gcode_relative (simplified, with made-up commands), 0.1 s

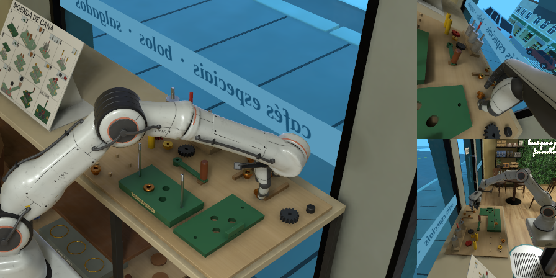R 718 -170 62, 11 14 -98, 63 76 17, 22, tips 22 36 176, 22 98 178, 9 62 105, -14 57 94, -30 55 85. Base. Camera -379 -1063 1176, 58 58 -57, 73 -68 5

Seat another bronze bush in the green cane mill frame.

G91 G1 X0.5 Y0.9 Z-5.9 A0.0 B0.0 C0.0 S15.7
M100 (thumb) 0.0 6.8 -1.4
M100 (index) 0.1 -6.3 -1.4
M100 (middle) 0.1 0.0 -2.1
M100 (ring) 0.1 -0.1 -2.1
M100 (little) -0.3 1.0 -2.0
